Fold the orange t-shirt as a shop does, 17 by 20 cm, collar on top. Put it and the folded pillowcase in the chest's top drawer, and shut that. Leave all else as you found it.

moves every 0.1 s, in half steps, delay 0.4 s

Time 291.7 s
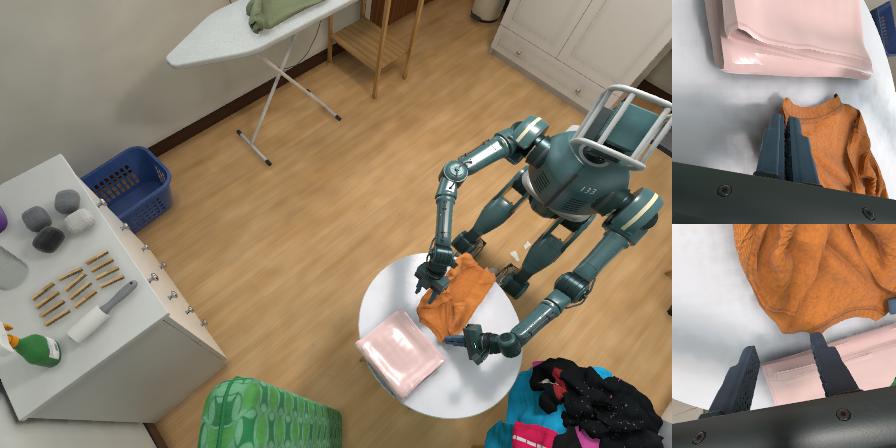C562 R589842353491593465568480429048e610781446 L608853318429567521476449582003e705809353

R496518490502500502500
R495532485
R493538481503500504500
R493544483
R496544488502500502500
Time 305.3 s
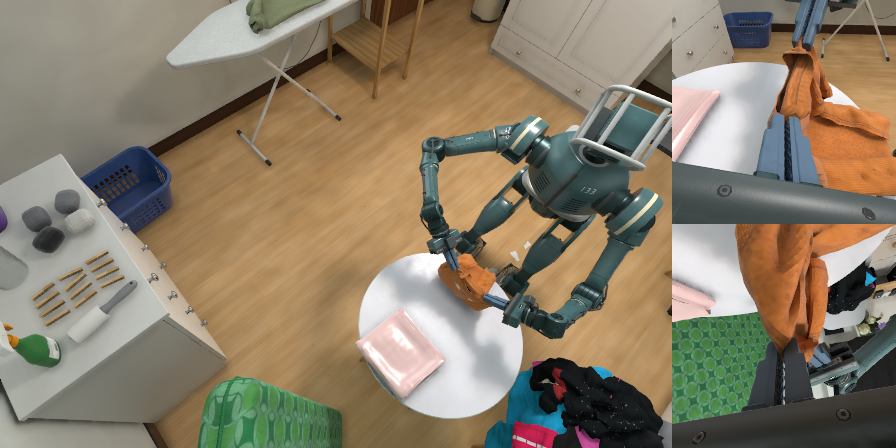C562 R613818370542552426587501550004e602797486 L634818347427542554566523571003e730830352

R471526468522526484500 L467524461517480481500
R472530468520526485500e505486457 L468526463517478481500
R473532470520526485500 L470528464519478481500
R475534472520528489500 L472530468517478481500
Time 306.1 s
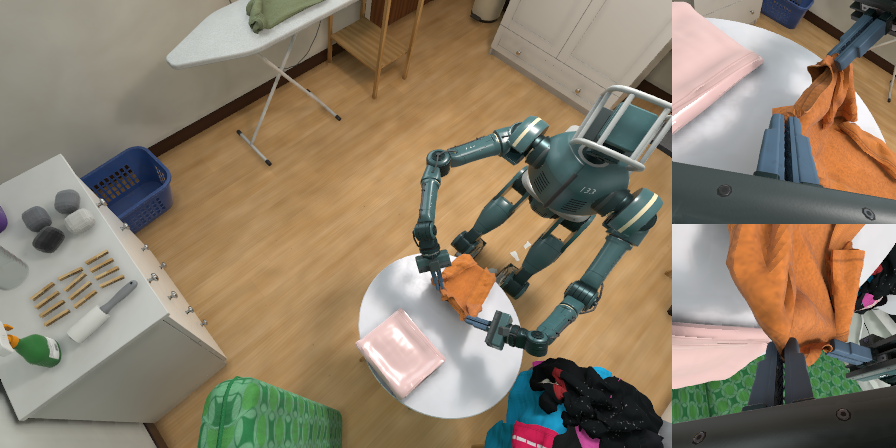C562 R600827356532566431594468512004e603792466 L619826329426549546544484588003e717817349

R485538482521530494500 L483534481512476484500
R487540484520530497500 L483536483514474484500
R490540485520530497500 L485538484514474484500
R492542489518532497500 L488538488512474486500
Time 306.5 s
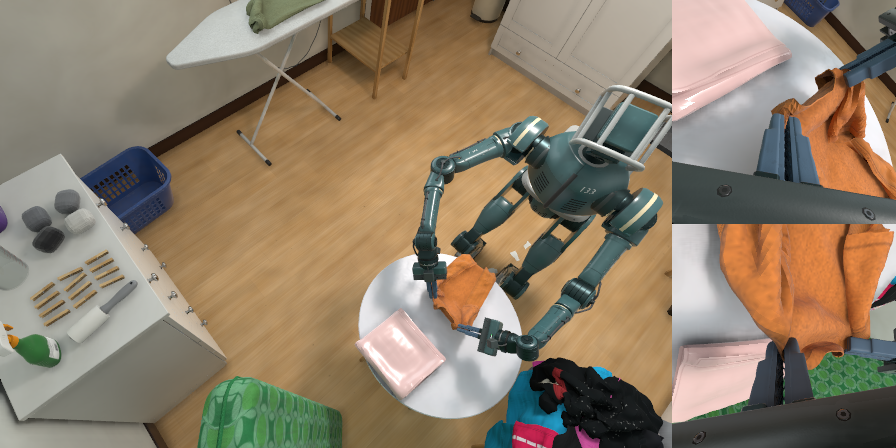C562 R596835350522574437592462487004e606791458 L613833324426555539526469592003e712812350

R492542491518532497500 L490540491512474486500
R495542493516534497500 L493542493512474486500
R497540492514532498500 L493540495512474488500
R497534496512526500500 L495532497511478490500
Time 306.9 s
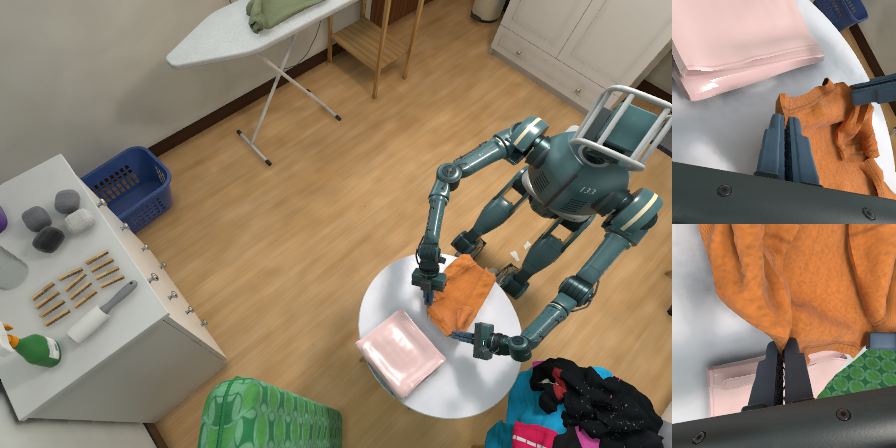C562 R593843347512583445585463462004e610790449 L610841320427560532505458591003e708809351

R498524498508520501500 L498524498509484492500
R498512500504512499500 L500512498503492495500
R500504500
hold
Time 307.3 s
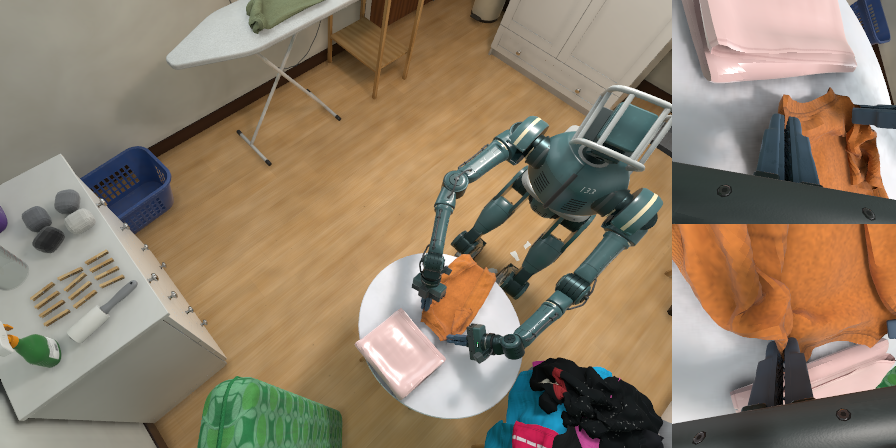C562 R592852345501589454572467439004e615791441 L608849319428565524484451586003e706809353

hold
R496492503500498500520e496488501
R493480507502498500529
R492452511
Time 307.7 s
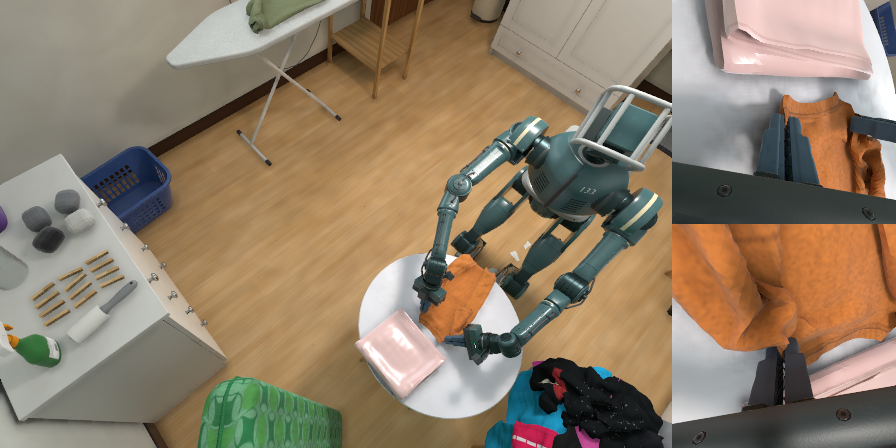C562 R592855345497590457565469431004e617792439 L608852318429567521476449582003e706810353

R499432516502500500517
R515436532512500498500 L500500500
R536456545525498494500
R545466551531496493500
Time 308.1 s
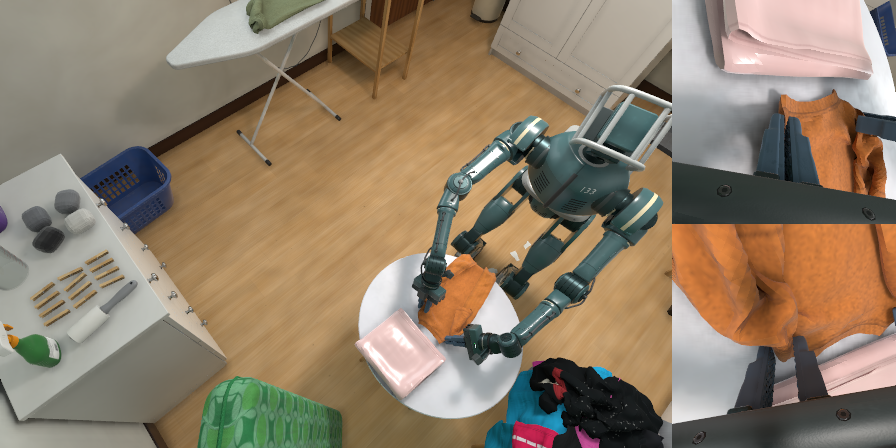C562 R591852346498591458566470431023e616790439 L608852318429567521476449582003e706810353

R545468553533496493505e498464498
R547468553533496493500e499466496
R547466553533496493500e503468495
R547466553533494493500e505470493
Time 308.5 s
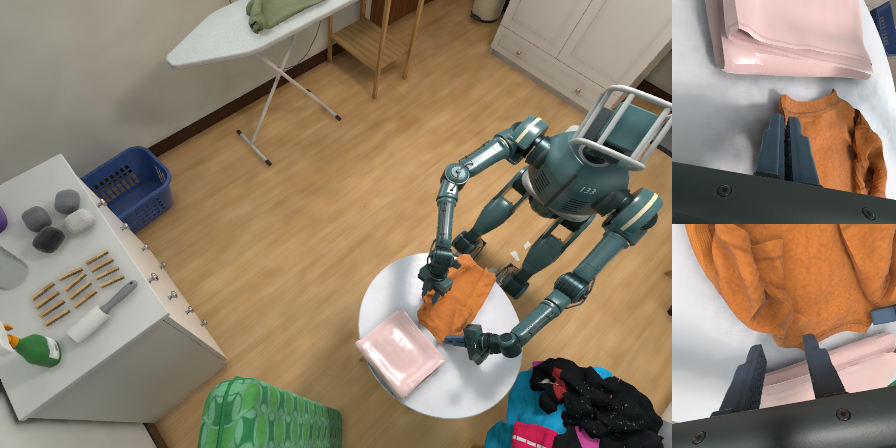C562 R594841352499594466566475429036e612782444 L608852318429567521476449582003e706810353

R545466551533494493503
R539472542527496494500
R527480530519498495500
R515490516
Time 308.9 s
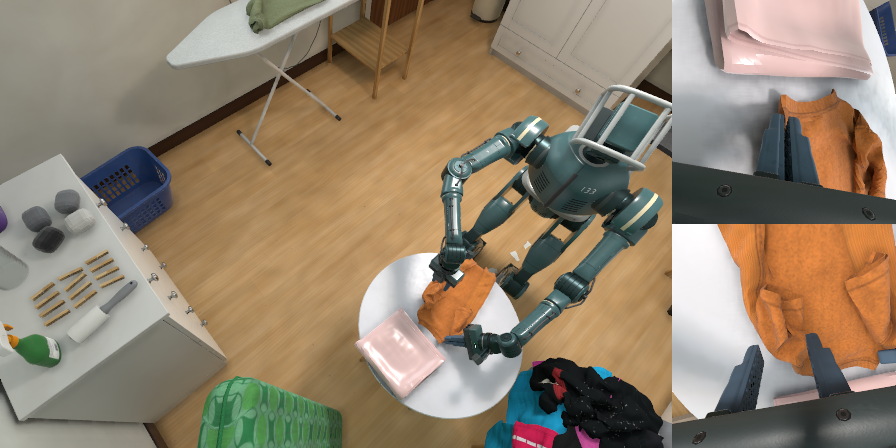C562 R605833365505600492567490427041e611775444 L608852318429567521476449582003e706809353

R505496505504500499500
hold
hold
R497514496498500500500
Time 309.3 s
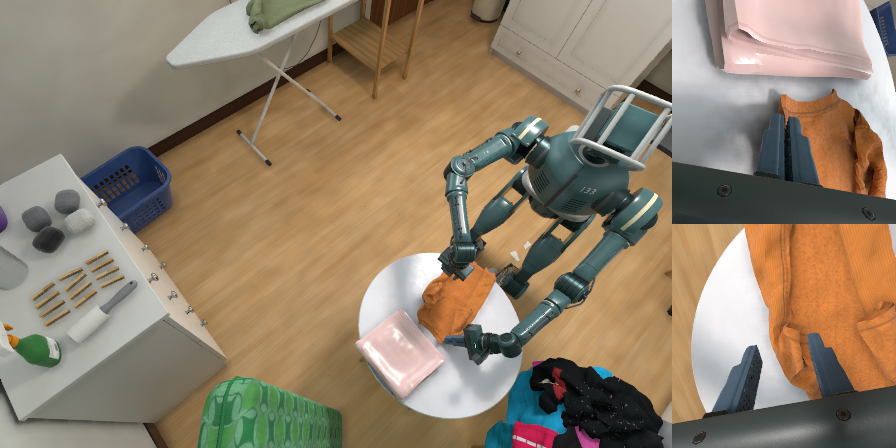C562 R612828373509599509569500428044e612771443 L608853318429567521476449582003e706810353

R494528491497500505500
R490544485493500507500
R487554484489500510497
R485560482489500510500
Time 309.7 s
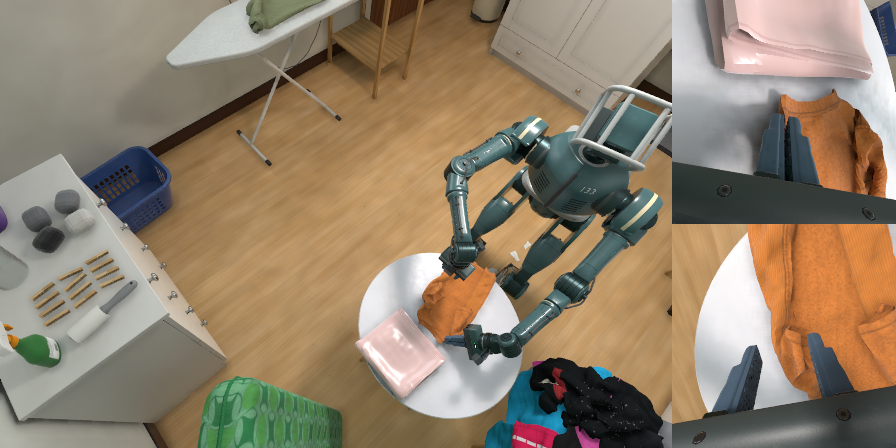C562 R612828373509599510569501428044e612771443 L608852318429567521476449582003e706810353

R485560482489500510500
R492560487493500507500e503524495
R497560496e504526497
R500550500e505520493
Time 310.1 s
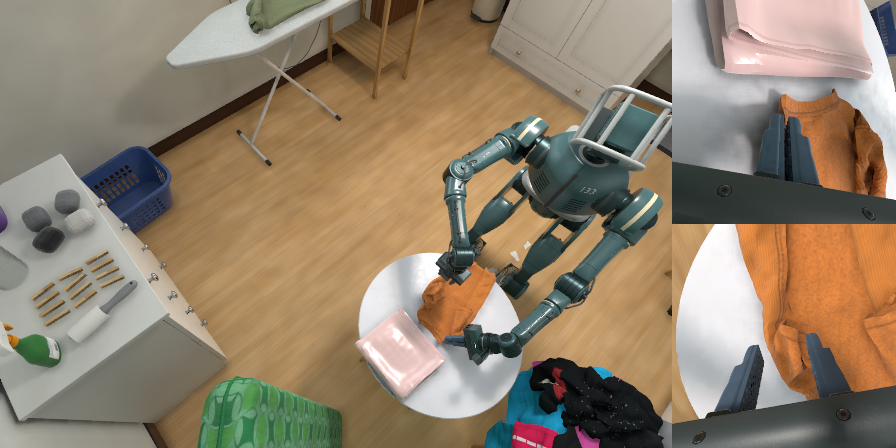C562 R610838370504600504569501427041e612775443 L608853318429567521476449582003e706810353

R498538500e504520497
R500518500e502512498
Re500504500
hold
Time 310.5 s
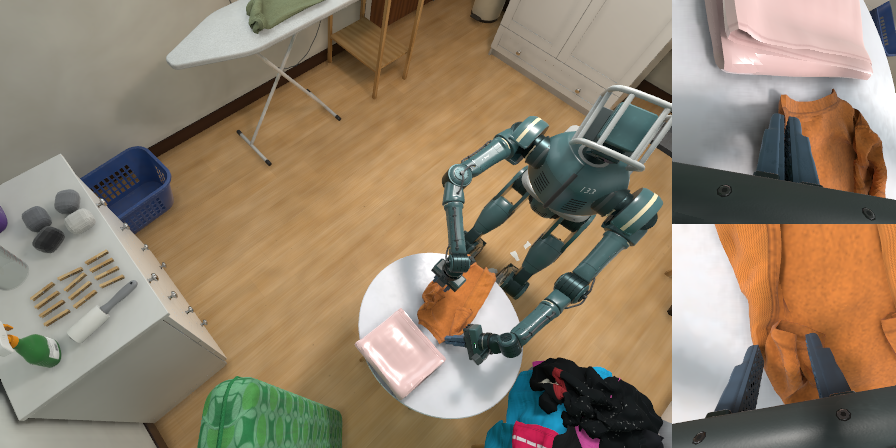C562 R608850368500600501569500427041e613780442 L608853318429567521476449582003e706810353

hold
R498500500500500500490
R498500500500500500490
R500500500500500500490
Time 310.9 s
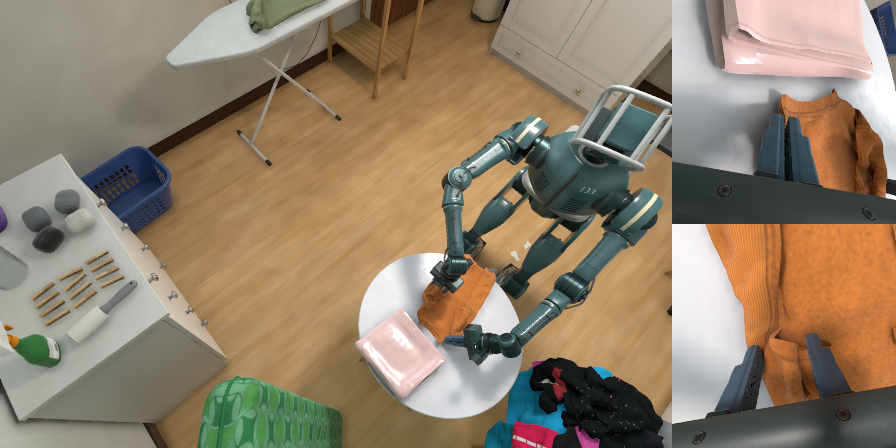C562 R608854368500600500569500427041e614783441 L608853318429567521476449582003e706810353

R500500500500500500490
hold
hold
R500500500500500500490
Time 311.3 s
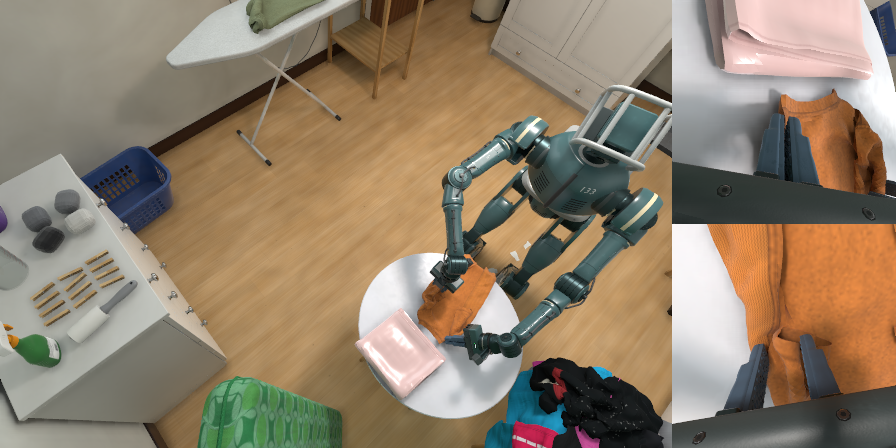C562 R608854368500600500569500427027e614783441 L608852318429567521476449582003e706810353

R500500500500500500490
R500500500500500500494
R500500500500500500495
hold
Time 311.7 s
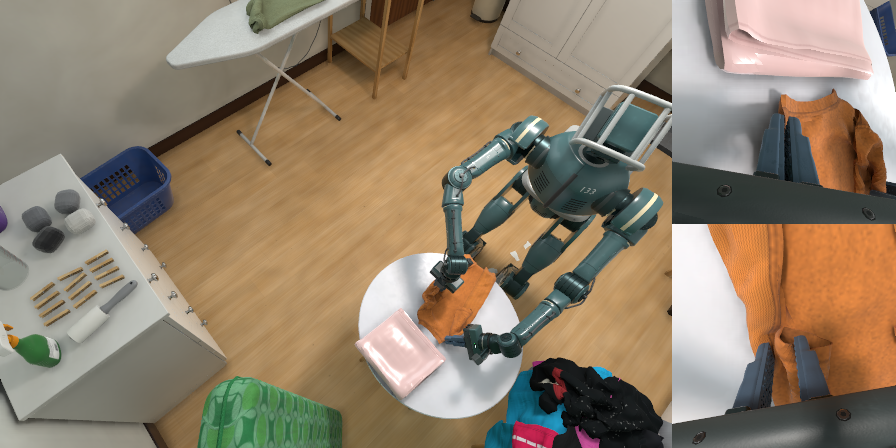C562 R608854368500600500569500427021e614783441 L608852318429567521476449582003e706810353

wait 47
R504492497500502500500
R505484493500506500500
R508474489500510500500
R510472486500514500500
R515476481500518500500
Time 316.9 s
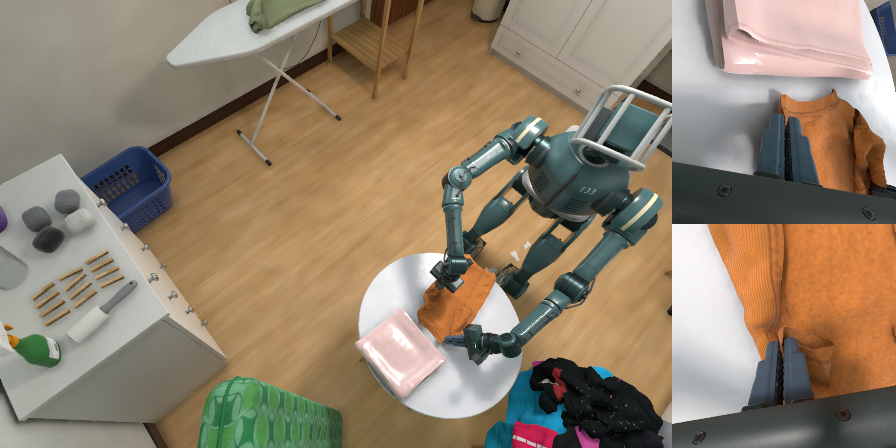C562 R608854368500600500569500427004e614783441 L608853318429567521476449582003e706810353

R518482477500522500500
R522486472500526500500
R522488472500526500500
R522492472500526500500
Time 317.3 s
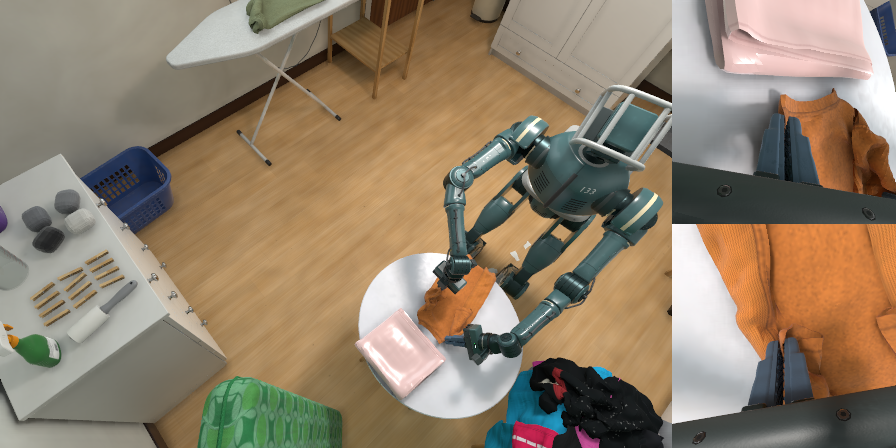C562 R609849366500600500564501423004e614781440 L608853318429567521476449582003e706810353

R520496474498526500500
R522502474498526500500
R522504474500526500500
R522504474500526500500
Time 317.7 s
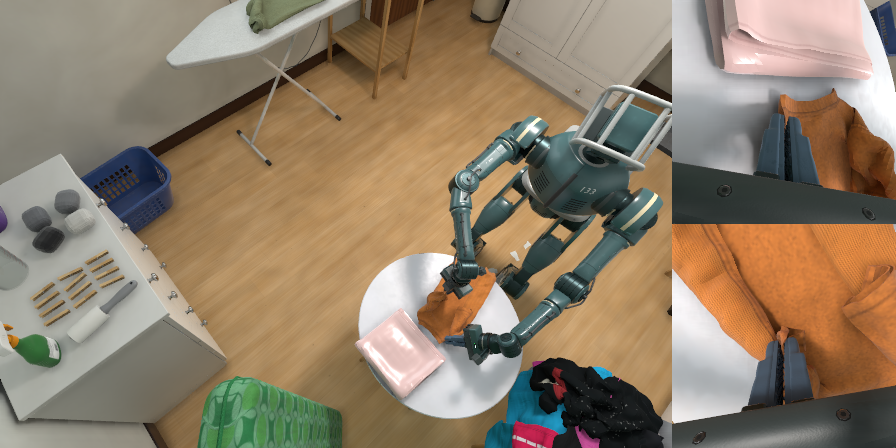C562 R614846360500600501549501413004e619780435 L608853318429567521476449582003e706810353

R522504474500526500500
R517504479500522500500
R514504486500516500500
R507502493
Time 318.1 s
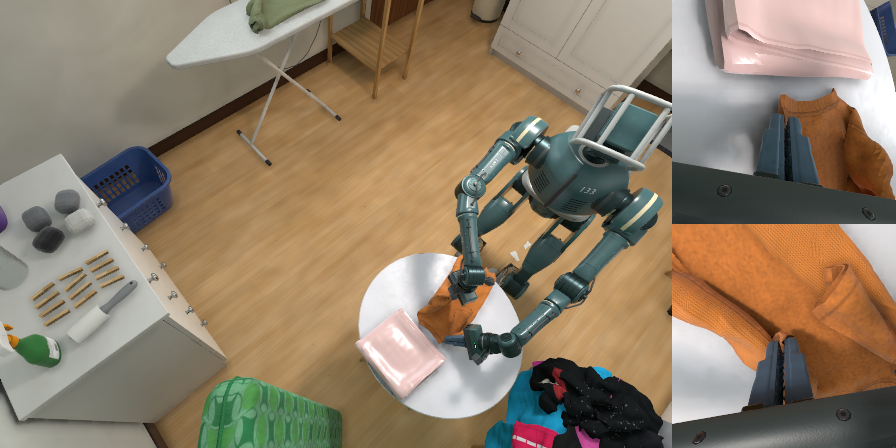C562 R618846355500600500531500405004e624781429 L608853318429567521476449582003e706810353

hold
hold
hold
R500504498500502500500
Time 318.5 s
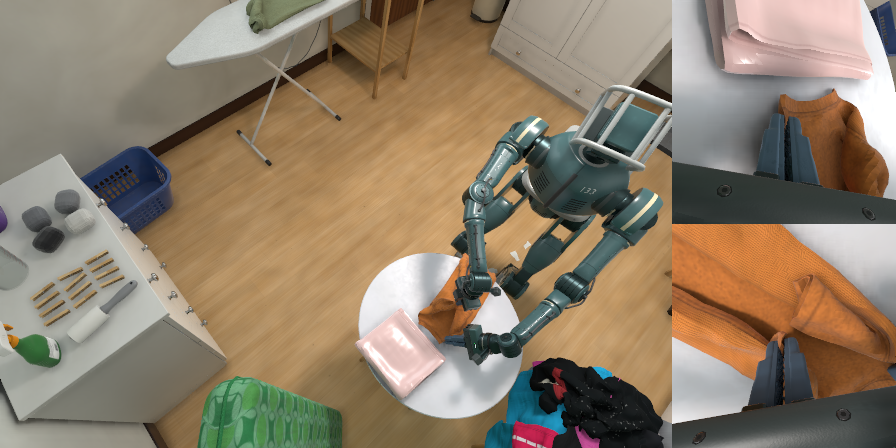C562 R622846351500600500516500401004e629782425 L608853318429567521476449582003e706810353

R502508498
R505516495500504500500
R507518493500506502500
R505520495
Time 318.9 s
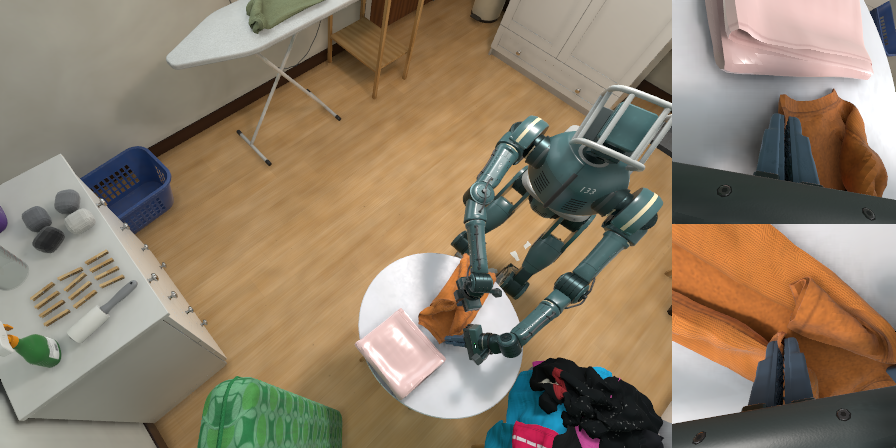C562 R623846350500600500515500401004e630782425 L608853318429567521476449582003e706810353

R504522497500504500500
R500520498
R502512498
R502504498
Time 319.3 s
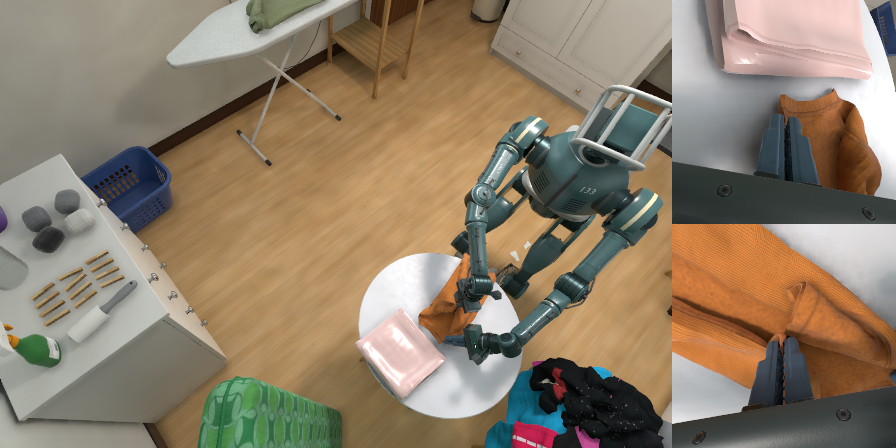C562 R623849349500600500512501401004e632784423 L608853318429567521476449582003e706810353

R500502500500502500500
hold
hold
hold
